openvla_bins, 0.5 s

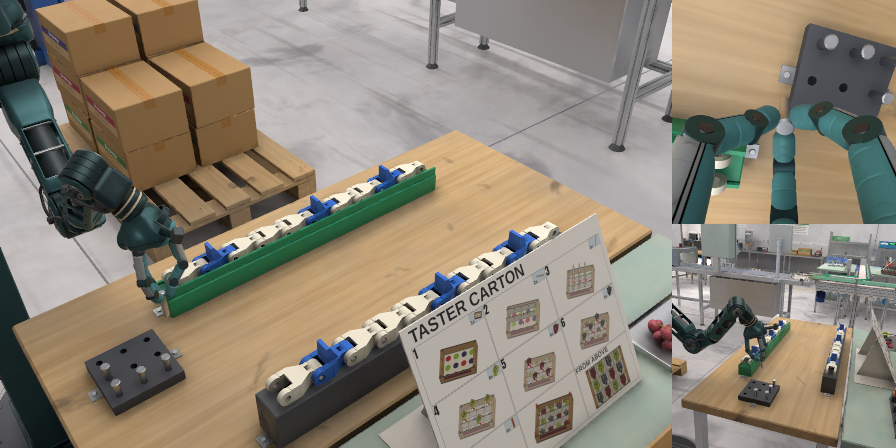R -307 119 1208, 14 93 34, -93 24 -27, 10, tips 0 -13 152, 12 7 152, -12 7 152. Base. Camera 921, -4 -80 -59

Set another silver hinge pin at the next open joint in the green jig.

169 63 182 63 131 101 0 128 125 130 132 130 131 124 130 131 128 128 128
